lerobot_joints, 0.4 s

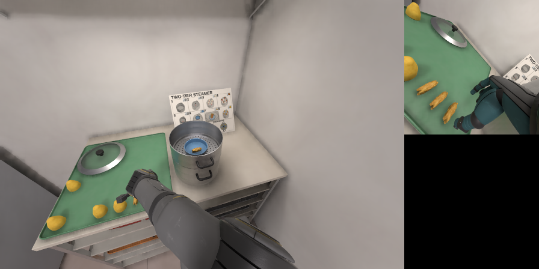R joints 45 -20 88 124 -11 31 54, 362 260 83, 0 0 -100, 100 4 0, 38, tips 13 4 105, 13 74 105, 6 37 62. Torso joints 436. Base. Camera 21 136 618, 73 -21 -65, -27 -96 0
{"j1.pos": 44.8, "j2.pos": -19.7, "j3.pos": 88.3, "j4.pos": 123.7, "j5.pos": -11.4, "j6.pos": 30.5, "j7.pos": 54.4, "grip.pos": 47, "thumb_x.pos": 12.6, "thumb_y.pos": 4.5, "thumb_z.pos": 104.7, "index_x.pos": 12.8, "index_y.pos": 74.1, "index_z.pos": 105.1, "middle_x.pos": 5.5, "middle_y.pos": 36.6, "middle_z.pos": 62.4, "t1.pos": 436.5, "forward.pos": 0.0, "left.pos": 0.0, "turn_left.pos": 0.0}

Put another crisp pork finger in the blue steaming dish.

{"j1.pos": 49.7, "j2.pos": -22.0, "j3.pos": 93.8, "j4.pos": 125.6, "j5.pos": -10.5, "j6.pos": 26.6, "j7.pos": 55.7, "grip.pos": 47, "thumb_x.pos": 12.8, "thumb_y.pos": 4.3, "thumb_z.pos": 104.6, "index_x.pos": 12.8, "index_y.pos": 74.5, "index_z.pos": 105.1, "middle_x.pos": 5.5, "middle_y.pos": 36.6, "middle_z.pos": 62.5, "t1.pos": 436.4, "forward.pos": 0.0, "left.pos": -0.1, "turn_left.pos": 0.0}
